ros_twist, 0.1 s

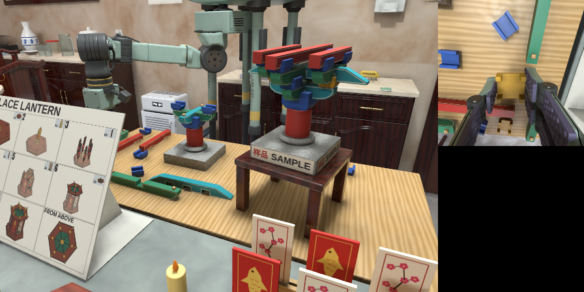R 763 165 113, 0 -1 -100, 88 48 -1, 33. Base. Camera 1069 962 421, -62 -68 -39, -73 68 -2

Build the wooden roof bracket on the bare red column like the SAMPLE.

twist: {linear: {x: -0.069, y: 0.006, z: 0.073}, angular: {x: 0.00, y: 0.00, z: -0.05}}
gripper: {position: 0.024}
cmd_vel: {linear: {x: 0.000, y: 0.000}, angular: {z: 0.00}}
